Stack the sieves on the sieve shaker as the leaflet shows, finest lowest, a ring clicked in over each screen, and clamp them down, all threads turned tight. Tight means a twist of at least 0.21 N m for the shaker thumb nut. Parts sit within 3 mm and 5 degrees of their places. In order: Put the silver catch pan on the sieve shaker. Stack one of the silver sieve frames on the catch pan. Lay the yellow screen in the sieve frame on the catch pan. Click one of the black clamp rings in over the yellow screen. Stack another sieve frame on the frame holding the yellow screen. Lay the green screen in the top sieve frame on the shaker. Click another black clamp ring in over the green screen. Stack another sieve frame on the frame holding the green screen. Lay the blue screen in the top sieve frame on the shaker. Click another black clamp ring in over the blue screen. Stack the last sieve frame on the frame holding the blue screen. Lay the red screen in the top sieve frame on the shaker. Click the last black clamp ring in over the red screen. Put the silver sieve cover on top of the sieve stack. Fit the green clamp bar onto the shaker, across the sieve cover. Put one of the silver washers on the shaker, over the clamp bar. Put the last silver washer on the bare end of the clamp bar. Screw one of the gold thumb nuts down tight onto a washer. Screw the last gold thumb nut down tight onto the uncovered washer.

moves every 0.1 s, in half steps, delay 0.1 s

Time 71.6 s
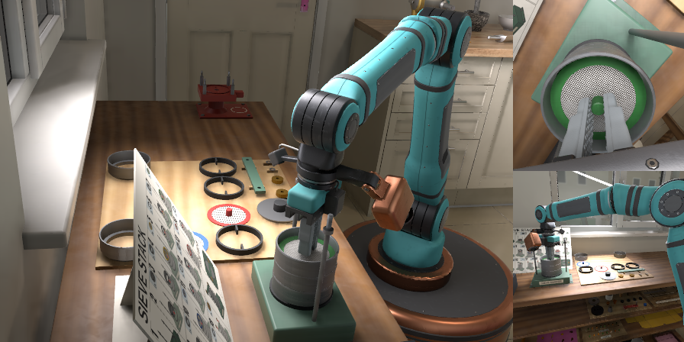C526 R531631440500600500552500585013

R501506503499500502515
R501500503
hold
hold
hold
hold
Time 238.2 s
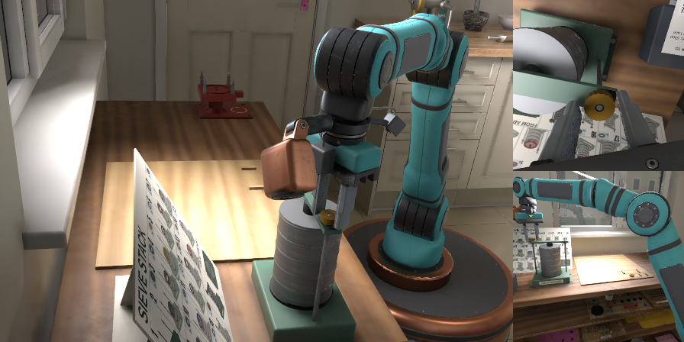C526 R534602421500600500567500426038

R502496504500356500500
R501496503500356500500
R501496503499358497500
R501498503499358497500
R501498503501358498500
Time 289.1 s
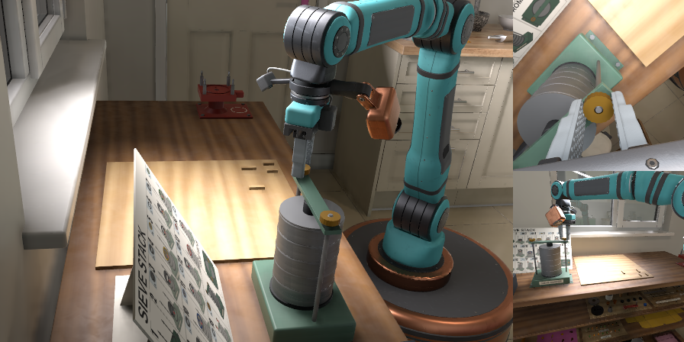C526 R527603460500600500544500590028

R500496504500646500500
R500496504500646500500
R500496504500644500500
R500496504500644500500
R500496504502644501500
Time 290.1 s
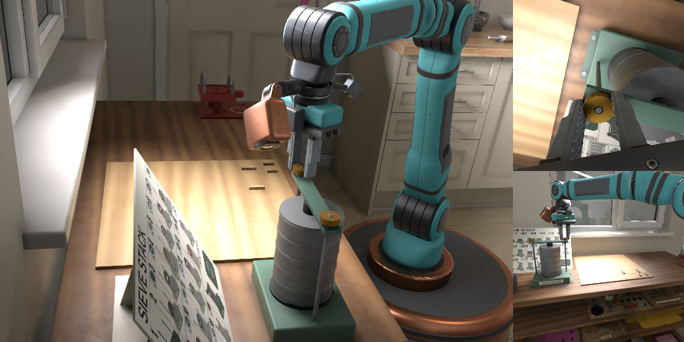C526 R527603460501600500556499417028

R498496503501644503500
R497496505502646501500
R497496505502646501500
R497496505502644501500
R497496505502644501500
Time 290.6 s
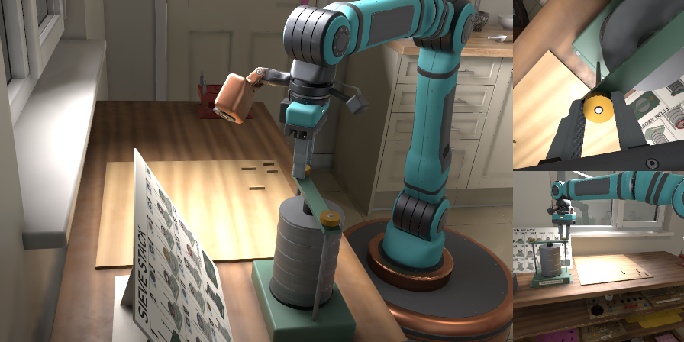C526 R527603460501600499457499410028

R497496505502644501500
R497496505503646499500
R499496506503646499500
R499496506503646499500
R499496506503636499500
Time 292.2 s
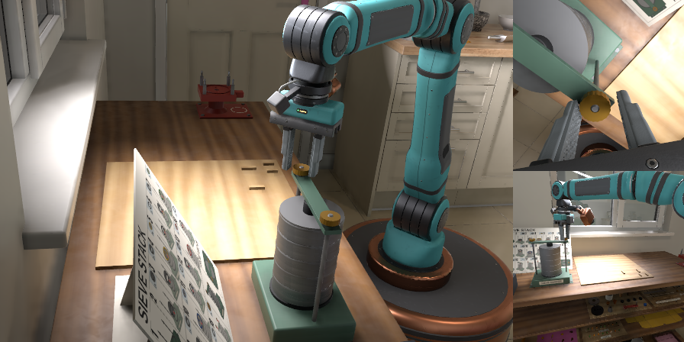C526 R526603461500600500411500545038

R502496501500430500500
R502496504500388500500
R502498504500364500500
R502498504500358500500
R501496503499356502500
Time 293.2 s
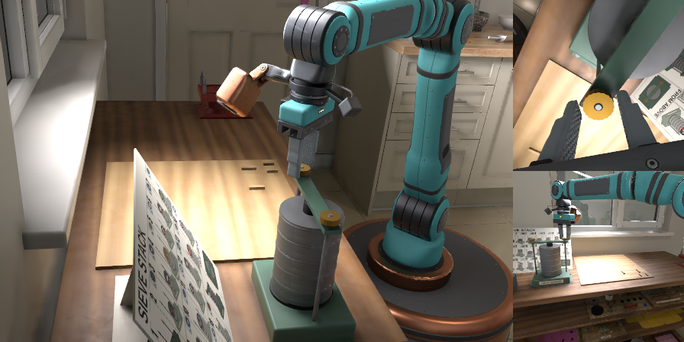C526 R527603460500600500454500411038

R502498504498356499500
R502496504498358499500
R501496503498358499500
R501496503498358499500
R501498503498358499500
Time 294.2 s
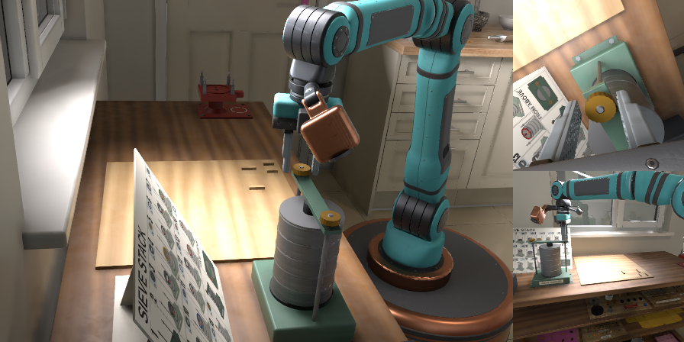C526 R527603460500600500600500504038

R501498503500358500500
R501498503500358500500
R501496503501358498500
R502496501501356498500
R502496501501356498500
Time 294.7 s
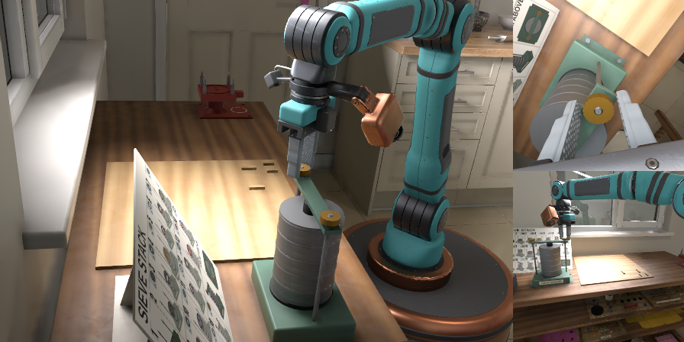C526 R527603460499600500547500588038

R501498503500382500500
R502498504500426500500
R501500503
hold
hold
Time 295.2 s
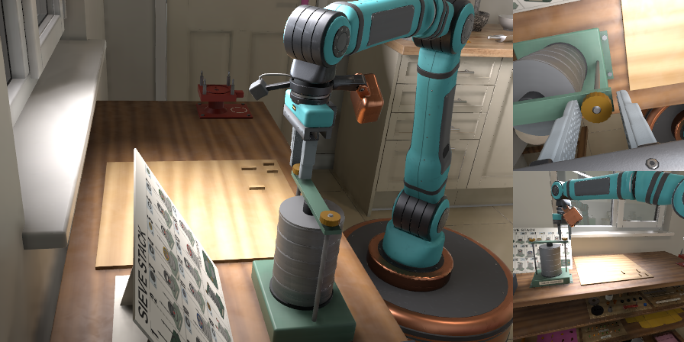C526 R527603460500600500475500597038

hold
R502496504500500500482
hold
hold
hold
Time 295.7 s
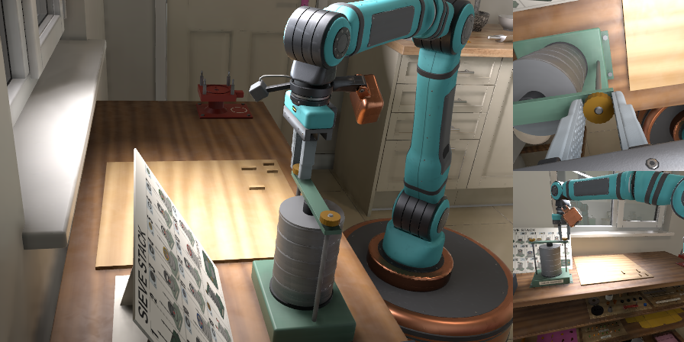C526 R527603460500600500474500597029

R501496505500526500500
R501496505500568500500
R501496505500610500500
R501496505500632500500
R501496505500638500500
R500496504500640500500
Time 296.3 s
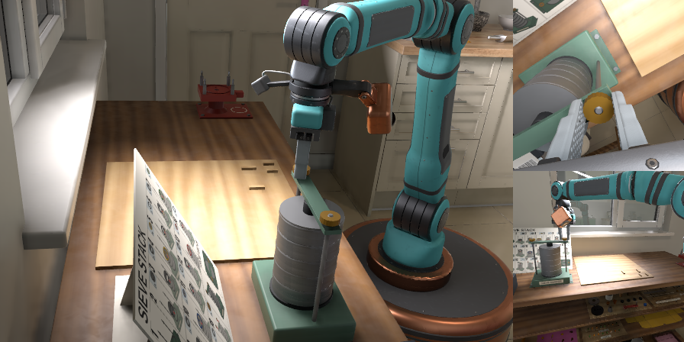C526 R527603460500600500523500597029

R500496504500640500500
R500496504500640500500
R500496504500640500500
R501496503502640501500
R501496503502640501500
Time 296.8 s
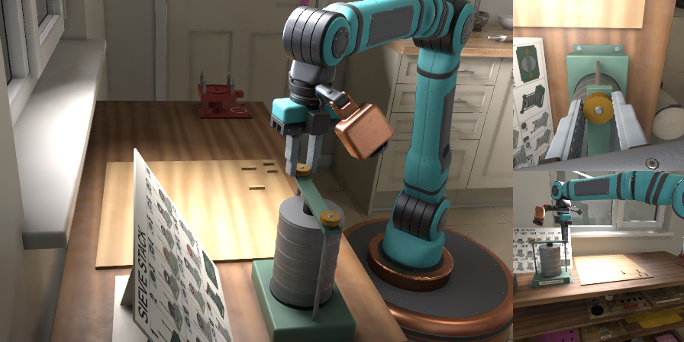C526 R527603460501600500595499532029

R499496502501640503500
R498496503499642502500
R498496503499642502500
R498496503501642503500
R498496503501640503500
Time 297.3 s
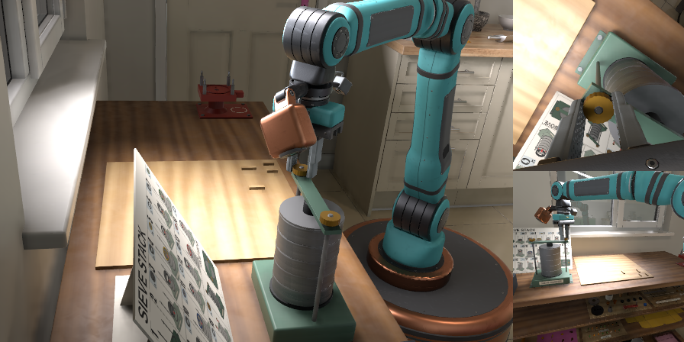C526 R527603460501600500578499437029

R498496503501640503500
R498496503502642501500
R497496505502642501500
R497496505502642501500
R497496505502642501500
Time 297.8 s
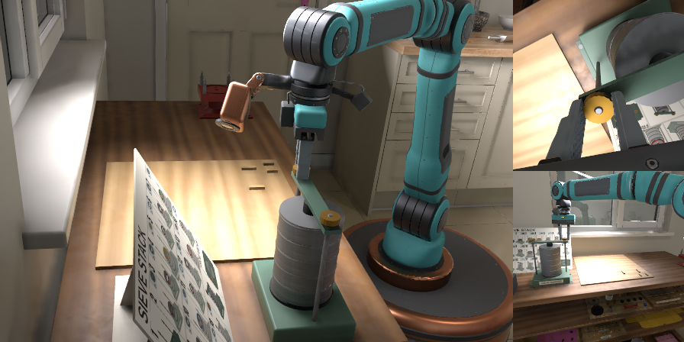C526 R527603460501600499488499401029

R497494505502642501500
R497494505502642501500
R499494506502642501500
R499494506503642499500
R501496503503642499500
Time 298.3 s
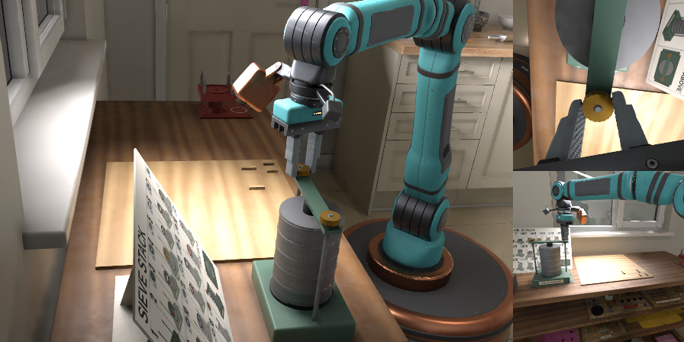C526 R527603460500600499410499457030

R500496500500616500500
R497496501500574500500
hold
R498496503500510500500
hold
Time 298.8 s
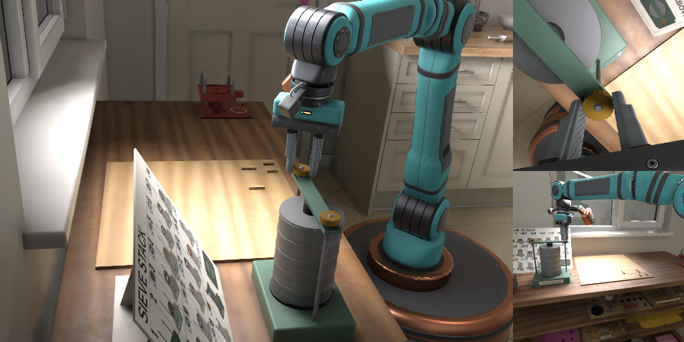C526 R527603460500600500404500528029

hold
R499498502499518502500
R499498502499532502500
R498498503499532502500
R498498503500520500500
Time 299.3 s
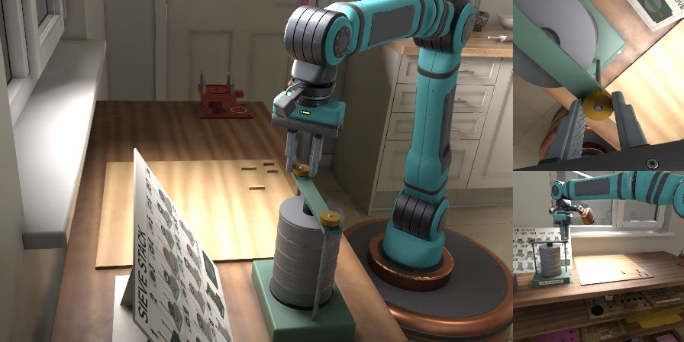C526 R527603460500600500407500538029

hold
hold
hold
R496496502499504502510
hold
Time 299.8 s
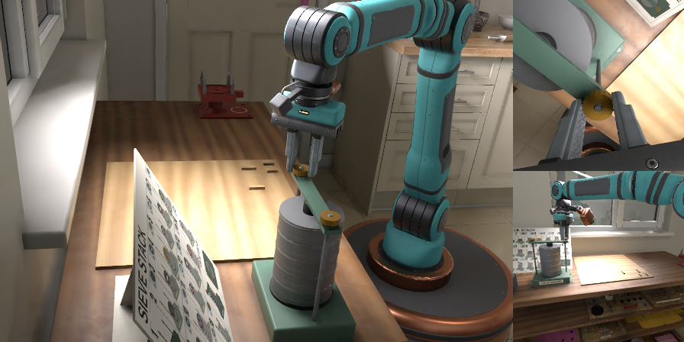C526 R527603460500600500409500542029

R499496502
hold
R503498502500500500500
hold
hold
hold
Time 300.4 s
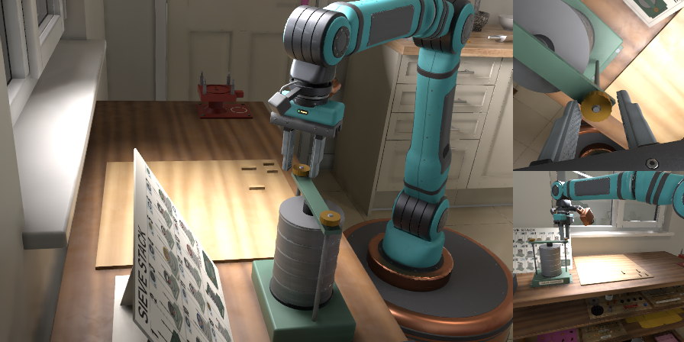C526 R527603460500600500410500544039

R501478503
R502458504
R505424507
R512404516500500500540
R532402541500500500540
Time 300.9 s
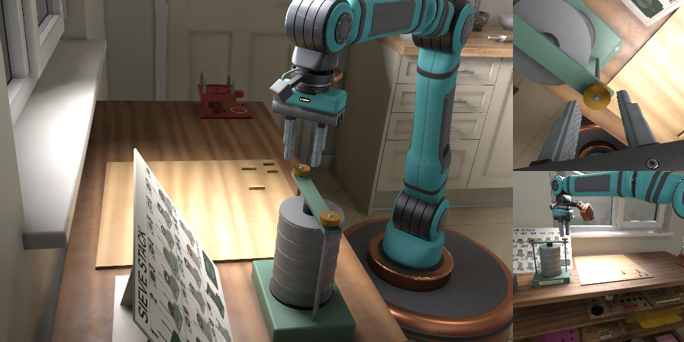C526 R527596461500600500410500544039

R553418568500500500538
R569440588
R572458592
R558474575
R542484554
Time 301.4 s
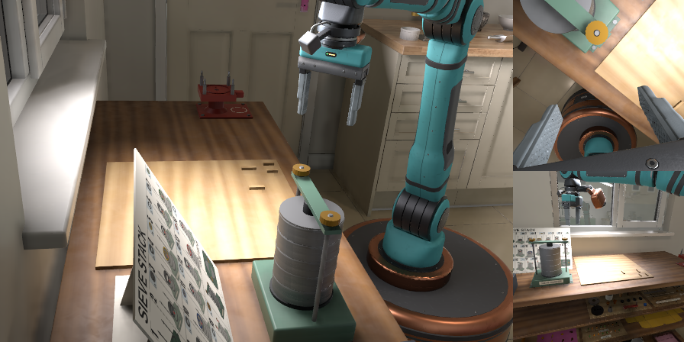C526 R538582475500600500410500544080

R526490531
hold
hold
R501498503
hold
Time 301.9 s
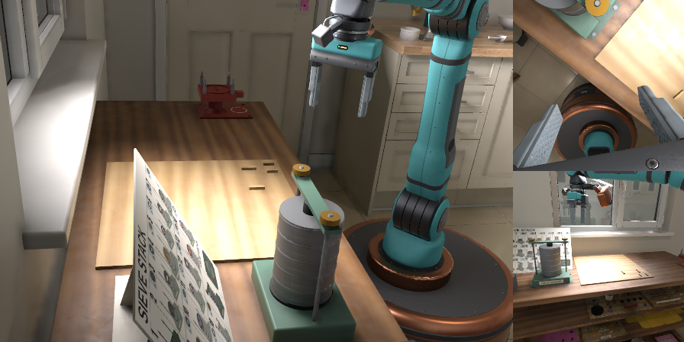C526 R542580480500600500410500544080

hold
hold
hold
hold
hold
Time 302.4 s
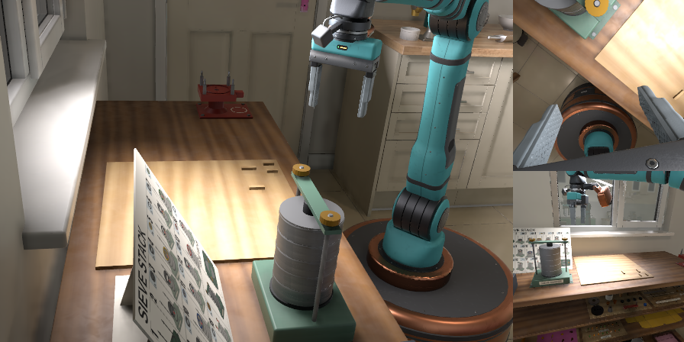C526 R542581480500600500410500544080

hold
hold
hold
hold
hold
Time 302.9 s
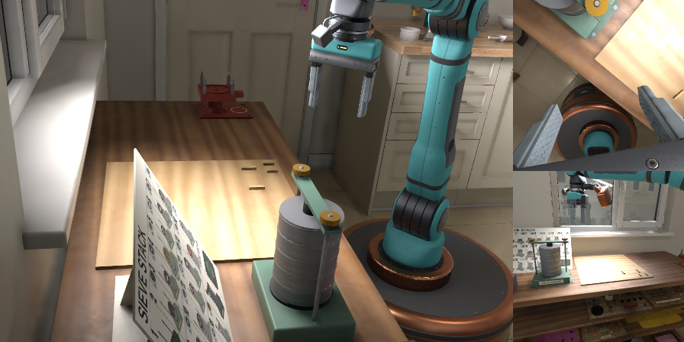C526 R542581480500600500410500544080

done
